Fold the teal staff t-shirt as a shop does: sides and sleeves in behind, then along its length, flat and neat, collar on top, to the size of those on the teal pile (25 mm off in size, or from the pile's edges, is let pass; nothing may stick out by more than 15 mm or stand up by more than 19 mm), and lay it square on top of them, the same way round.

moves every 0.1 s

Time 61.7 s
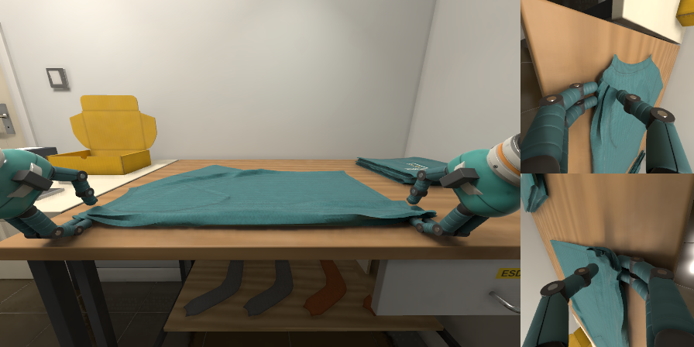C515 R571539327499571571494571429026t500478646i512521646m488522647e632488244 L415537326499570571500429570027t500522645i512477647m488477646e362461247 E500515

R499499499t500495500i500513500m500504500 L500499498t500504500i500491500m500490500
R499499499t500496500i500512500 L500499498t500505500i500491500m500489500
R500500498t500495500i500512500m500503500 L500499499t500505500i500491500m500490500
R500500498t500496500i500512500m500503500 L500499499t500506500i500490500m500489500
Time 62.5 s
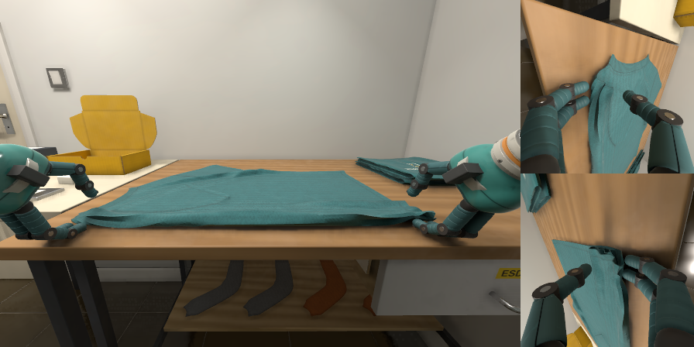C515 R571537327500571571494571429046t500469646i512533646m488530647e632487244 L415536326499570571500429570048t500531646i512466646m488466646e362460246 E500515

Ri500508502 Li500497501m500496501e497509496
Ri500507502 Li500498501m500497501e497510496
Li500499501m500497501e497510496
Ri500505501e500501500 L501502500i500500501m500499501e497513495
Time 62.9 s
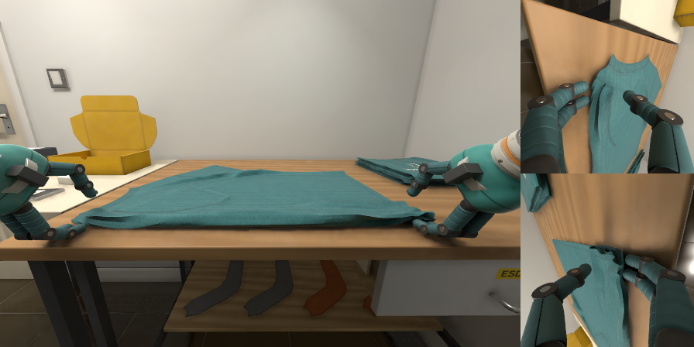C515 R570537327500571571494571429046t500468646i512533647m488530647e632487244 L415536325499571571500429571048t500532646i512466646m488467646e361463244 E500515

Ri500506501 Li500500501e497515494
Ri500506501 Li500500501m500499501e498515495
Ri500504501 Le498515495
Ri500503501 Li500501500m500500501e498518494
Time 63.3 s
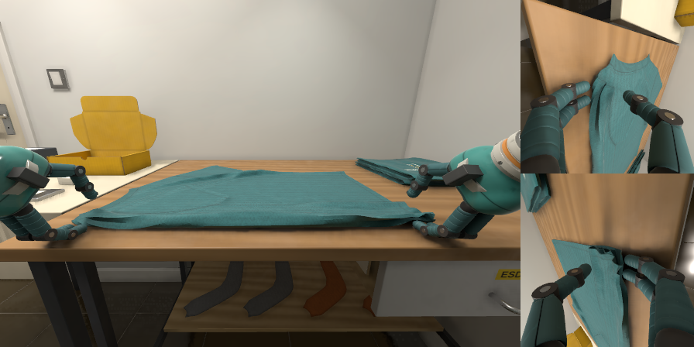C515 R570538327500571571494570429046t500468646i512532647m488530647e632487244 L415536325499571571500429571046t500532646i512468647m488468647e359470242 E500515

Li500501500e498519493
Ri500504501 L501501501m500500501e499520494
Lm500499500e499524492
Le500528491
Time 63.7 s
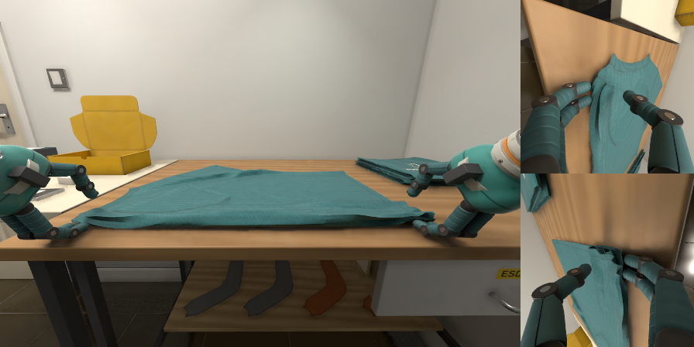C515 R570537327500571571494570429046t500468646i512532647m488530647e632487244 L416536325499571571500429571045t500532646i512469647m488469647e359478239 E500515

Ri500503501 L500500501e501530490
Le503532490
Lm500499500e505534490
Ri500502500 Lm500501500e507537490
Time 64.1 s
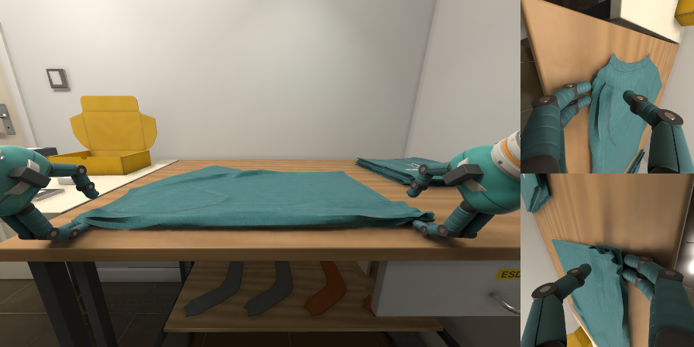C515 R570538327500571571494570429045t500468646i512532647m488530647e632487244 L416536325499571571499429571045t500532646i512469647m488468647e360492234 E500515

Le510538491
Rt500498500i500506500m500503500 L500499501t500503500i500498500m500498500e510531493
R500500501 L500498500e506516496
R500500499i500506500 Lt500502500
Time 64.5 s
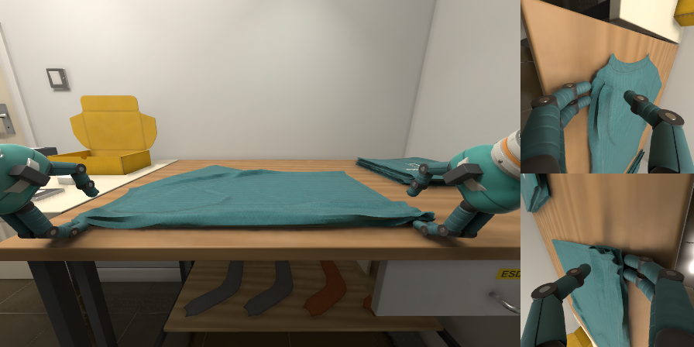C515 R570537327500571571494570429048t500467646i512532647m488532647e632487244 L415536325499571571499429571048t500533645i512468647m488468647e364504231 E500515

R500500497 L501499498
R500500495 L501500496
R500500493i500505500 L500500493
R500500491 L500500490
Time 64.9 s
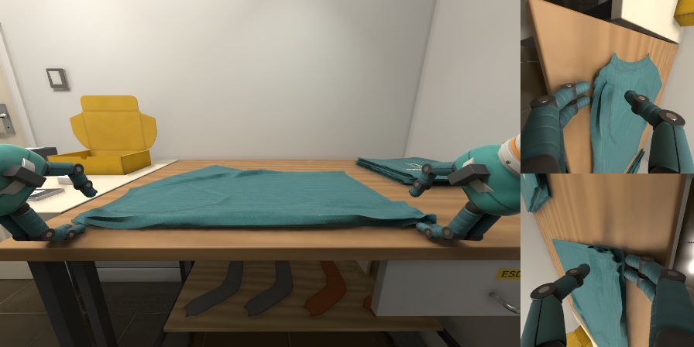C515 R570537325499571571494571429049t500467646i512534647m488533647e633486243 L415536323499571571499429571049t500534645i512468647m488467647e363504230 E500515

R500501489 L500499489
R500501488 L500500488
R500500487 L500500488
R500500487 L500500487
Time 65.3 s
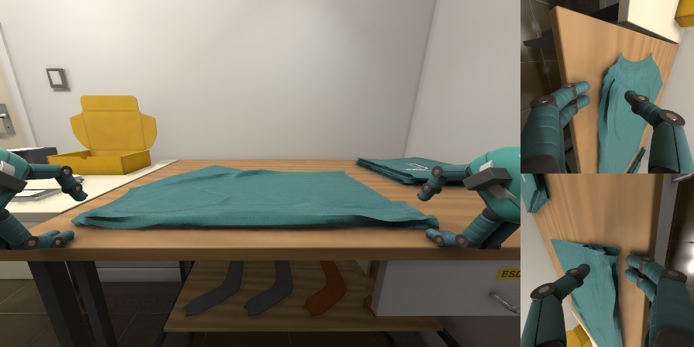C515 R570537319499571571494571429050t500467646i512534646m488533647e634483240 L415536318499571571499429571049t500534645i512468647m488467647e362503226 E500515

R500501488i500503501 L500500487
R497501489500499500500e501511490 L500500489
R496500490e497541480 L501500490
R498499494i500502501e489568472 L501500492
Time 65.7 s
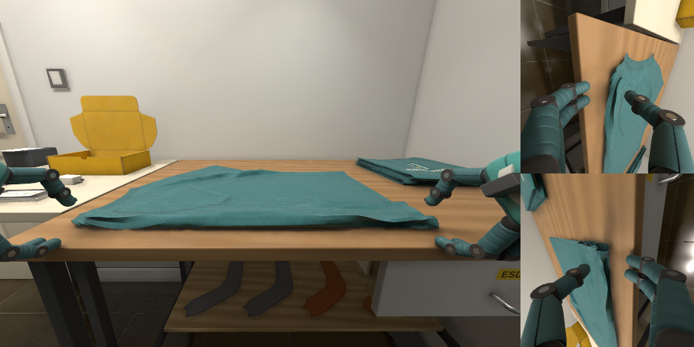C515 R569537314498571571494571429050t500467646i512535647m488533647e634490235 L416536313499571571499429571049t500534645i512468647m488467647e361502221 E500515

R498498499502500500500e474585471 L500500495
R501499499501500500500i500499500e459590471 L500500497
R505502496499501500500i500498500e457571476 L500500498
R505503497i500497499e475535487
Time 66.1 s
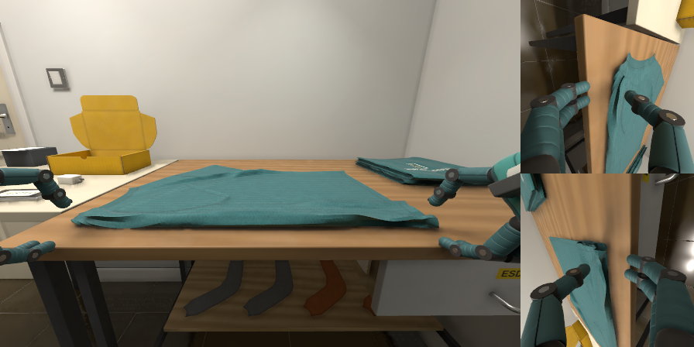C515 R570537313498571571494570429050t500467646i512535647m488533647e620523223 L416535311499571571499429571049t500534645i512468647m488467647e361501220 E500515

hold
hold
hold
hold
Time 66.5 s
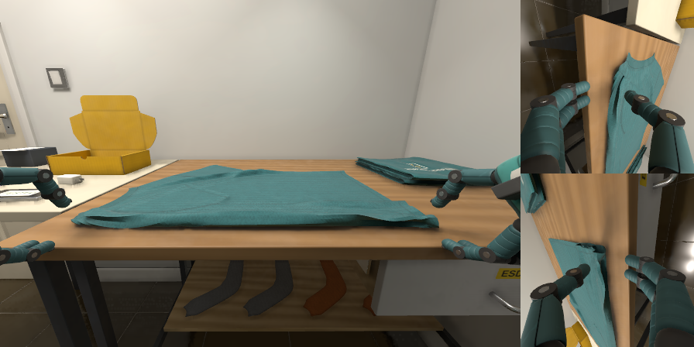C515 R571537313499571571494570429049t500467646i512533646m488533647e618526222 L416535311499571571499429571049t500534645i512468647m488467647e361501220 E500515

R500498500t500502500i500497500m500497500 L499499501t500497500i500503500m500503500
R500497500499500500500t500504499 L500498502499500500500t500496499i500504499m500504499
R500495502498500499500t500502500 L500495504498500500500t500498500i500502500m500503500
R501493504497499499500t500505499i500497500m500496499 L500492505497500500500t500495499i500504499m500504499
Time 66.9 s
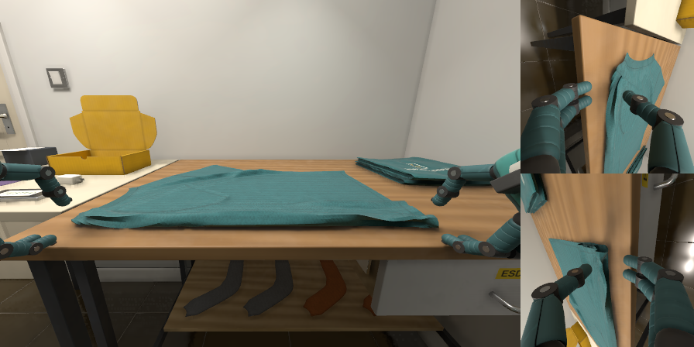C515 R571536314499572569494569428044t500469645i512531646m488530647e619525225 L416534312499572569499431572044t500531645i512470647m488470647e361500222 E500515

R502491505497499499500t500499500i500499500m500499500 L500489507497500500500t500500501i500499500m500501500
R502489506496499499500t500499500 L500488508496500500500i500499500m500499500e498487516
R501488507495499499500 L500487510495500500500i500499500m500499500e498485519
R502487508495499499500 L499486512495500500500t500501500
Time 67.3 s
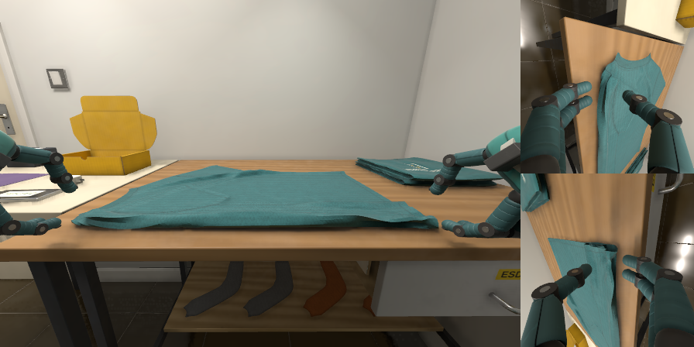C515 R571531316499576565496565424043t500469645i512530646m488530647e620521232 L416529316499576565499435576043t500531646i512470646m488470646e360496229 E500515

R501487509495499499500 L500486512495500500500
R500487510494499499500 L500485512495500500500
R499488510494498499500 L500487513494500500500
R498489510494498499500e502482525 L499489515494500500500
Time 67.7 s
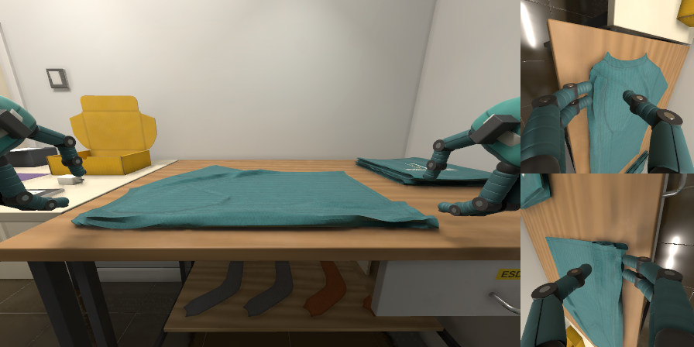C515 R571526320499582558499558418044t500469645i512530646m488530647e620516243 L416523322499581558499442581044t500531646i512470646m488470646e361491238 E500515

R496490511494499499500e505476525 L499490516493499500500
R495491512494499499500e504473525 L499491516492498499500
R494492513493499499500e501474525 L499492516492498499500
R492494513491500500500e497476526 L499495517492498500500
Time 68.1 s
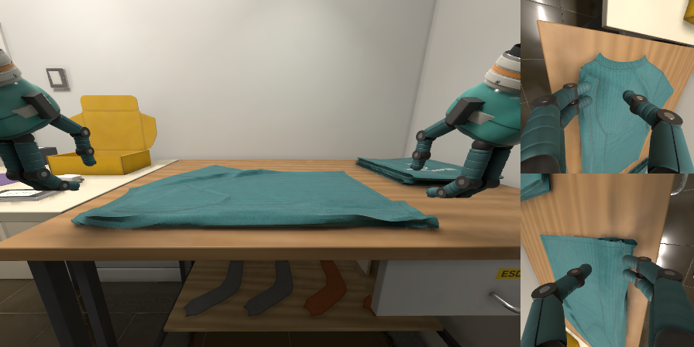C515 R569522326500587549501549413044t500469645i512530646m488530647e622505254 L415519328499588548497452588044t500531646i512470646m488470646e364490249 E500515

R490495514491500500500e495477527 L499496518492498500500
R489496515492500500500e493479526 L499497518492498499500
R488497515492500500500e490481525 L499498519492499499500
R487497515492500500500e488482525 L498498520492499500500
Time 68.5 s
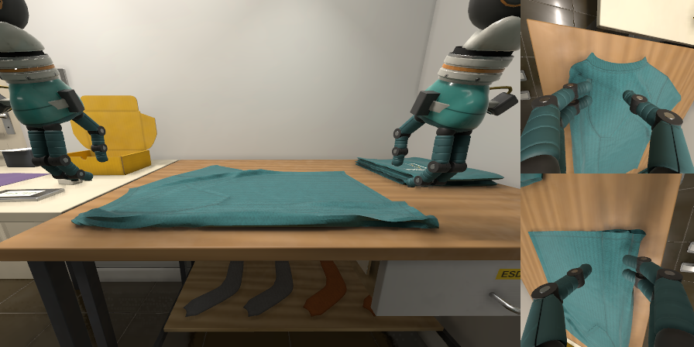C515 R564521332500593537501537407044t500469645i512530646m488530647e618496266 L415518336499593537494463593044t500531646i512470646m488470646e370490260 E500515

R485499516491500501500e486484525 L498501520492498500500
R484500517491500501500e483485525 L499502520492498499500
R483499517492500500500e482485524 L499502521492498499500
R482501517492500500500e480485524 L499503521492498500500
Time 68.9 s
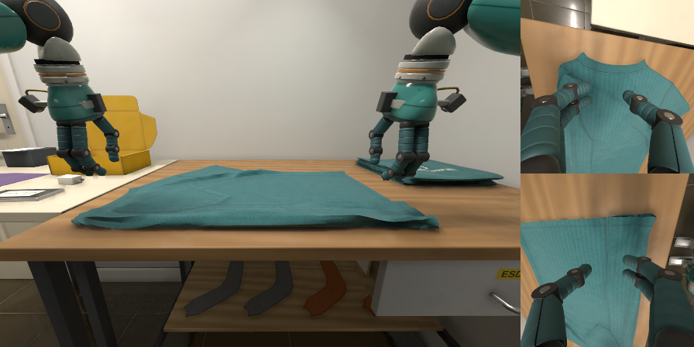C515 R556521339500597524501524403044t500469645i512530646m488530647e611489277 L414519345499597524491476597044t500531646i512470646m488470646e377489270 E500515

R482502518492500500500e478487523 L499504521492498500500e517491521
R481502518492500500500e476490522 L498504521493498500500e516486520
R481503517492500500500e475490521 L498504521493498500500e518489520
R482503516493500500500e476489519 L498505520493498499500
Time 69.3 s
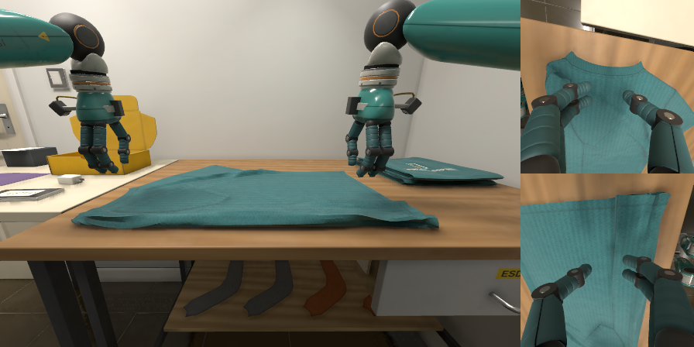C515 R548522346500599512501512401044t500469645i512530646m488530647e600483287 L414521354499599512489488599044t500531646i512470646m488470646e385484279 E500515

R483502516494500500500e475491517 L499504519493498499500
R484502515494500500500 L499504517494499500500
R485503513495500500500 L499504515495499500500
R487503511495500500500 L498504513496499500500
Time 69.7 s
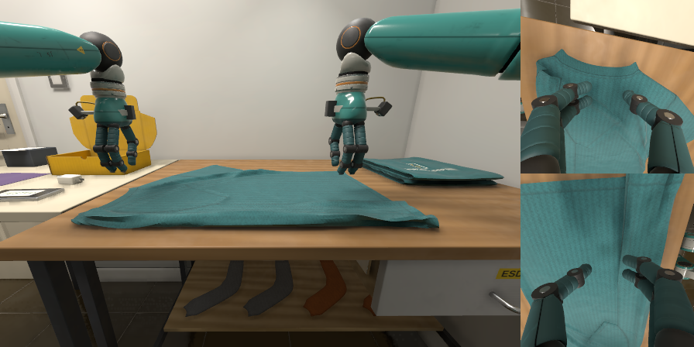C515 R541523352500600503501503400044t500469645i512530646m488530647e589481294 L413523361500600502487498599044t500531646i512470646m488470646e395482287 E500515

R490502509496500500500 L499503511496499500500
R492501507497500500500 L499502509497499500500
R494501505 L500501506
R496500504499500500500 L500501504499500500500
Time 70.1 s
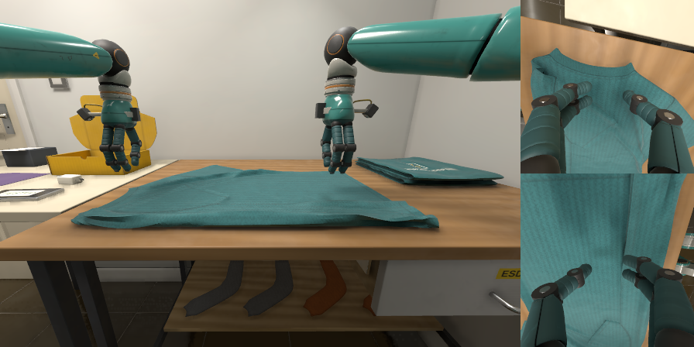C515 R538524355500600499501499400044t500469645i512530646m488530647e582480297 L413524364501600499486501599044t500531646i512470646m488470646e401479292 E500515

hold
hold
hold
hold
B506500498
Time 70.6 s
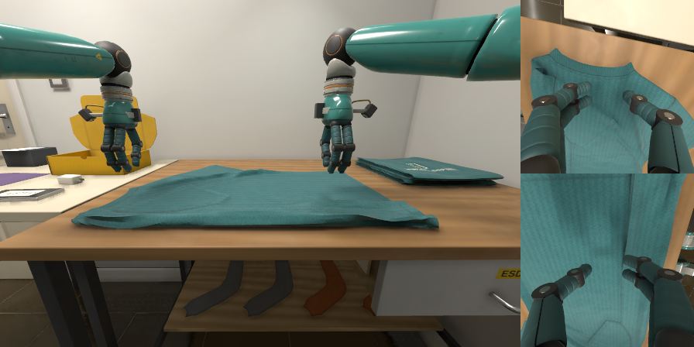C515 R538524355501600498501498400044t500469645i512530646m488530647e581479297 L413524364501600498486502599044t500531646i512470646m488470646e403478292 E500515

B518499495
R500502502 B531497491
B542496488
B550495486
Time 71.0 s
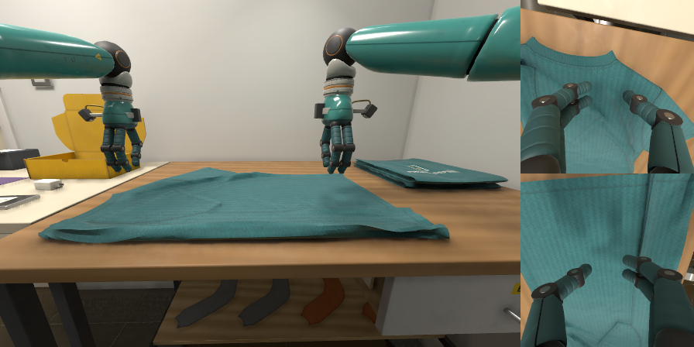C515 R538524355501600498501498400044t500469645i512530646m488530647e581480297 L413524364501600498486502599044t500531646i512470646m488470646e403479292 E500515

B557494484
B561493482
B563493482
B562494482
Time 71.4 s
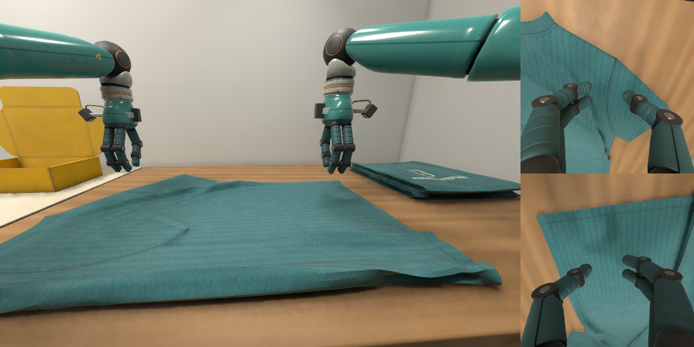C515 R538524355500600498501498400044t500469645i512530646m488530647e581479297 L413524364501600498486502599044t500531646i512470646m488470646e403478292 E500515

B559495483
B552495485
B544495488
B534497490
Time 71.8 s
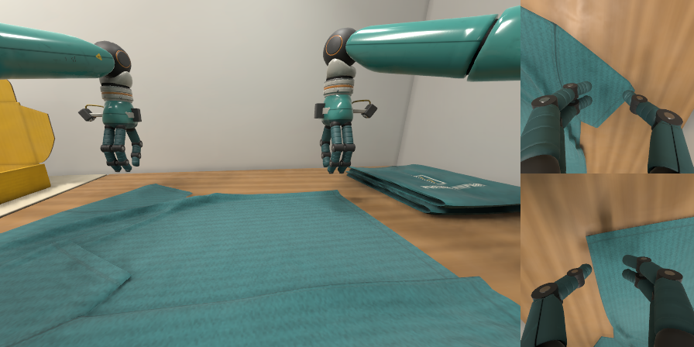C515 R538524355500600498501498400044t500469645i512530646m488530647e581479296 L413524364501600498486502599044t500531646i512470646m488470646e403478292 E500515

L500498498 B522498493
B510499497
hold
hold
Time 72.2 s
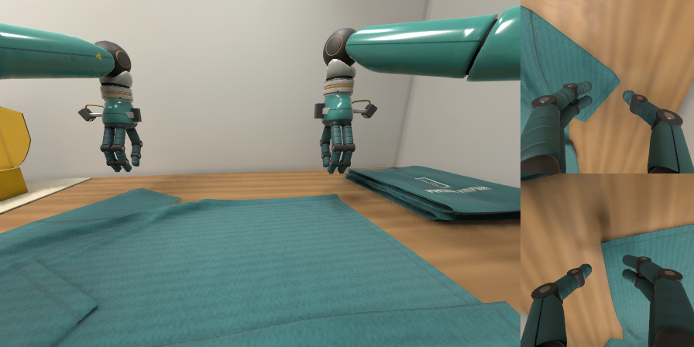C515 R538524355500600498501498400044t500469645i512530646m488530647e581479297 L413524364501600498486502599044t500531646i512470646m488470646e403478292 E500515

hold
hold
hold
hold
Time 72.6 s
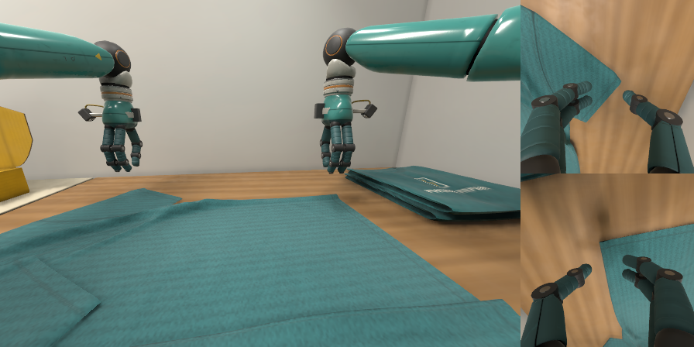C515 R538524355501600498501498400044t500469645i512530646m488530647e581479297 L413524364501600498486502599044t500531646i512470646m488470646e403478292 E500515

hold
R500503500t500501500i500499500m500499500 L500503500
R500506500t500505499i500496499m500496499 L501506499
R500511500499499500500t500502500i500499500m500498500 L501510498
R500514500t500506499i500495499m500495499 L501513498
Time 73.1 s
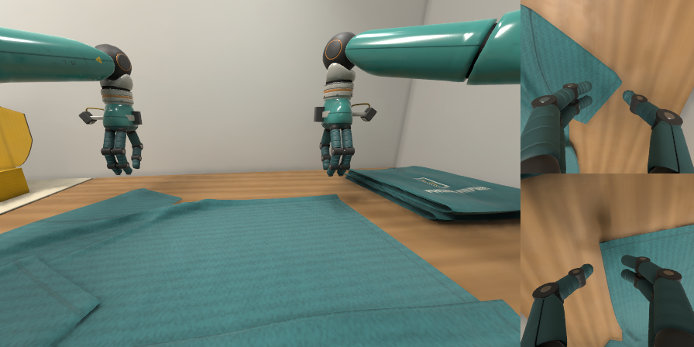C515 R538526355500600498501498400039t500472645i512528646m488527646e581481297 L413526364501600498486502599044t500531646i512470646m488470646e402480292 E500515

R499517501500499500500t500499500i500500501m500501500 L501516497
R499518501500498500500 L502517497
R500518500499498500500 L501517497
R501517500t500499501i500501500 L501516497
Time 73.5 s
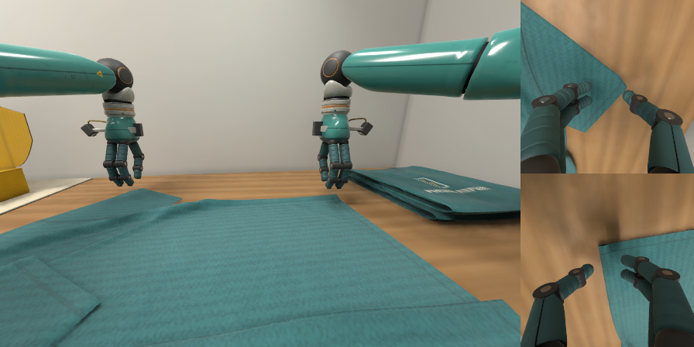C515 R538534355501600497504497400039t500471645i512527647m488528646e580484296 L414533363500600498486502599044t500531646i512470646m488470646e401484290 E500515

R500515501500499500500 L501514498
R499514501 L501513498
R500513500499499500500 L501511498
R500511500 L501510498
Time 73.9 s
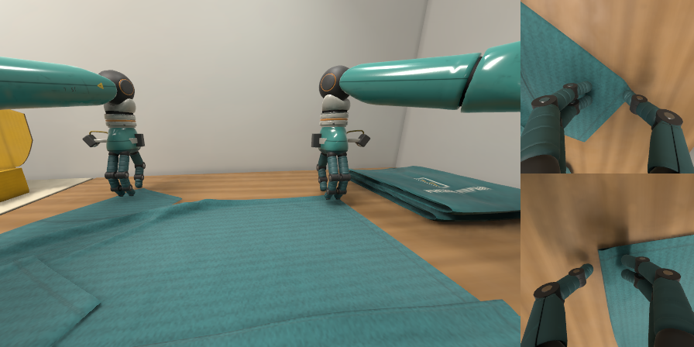C515 R538540355501600496505496400040t500471646i512528647m488528646e579487296 L414539362500600498486502599044t500531646i512470646m488470646e400487289 E500515

R500507500 L501506499
R500504500 L500504500
L500502500
hold
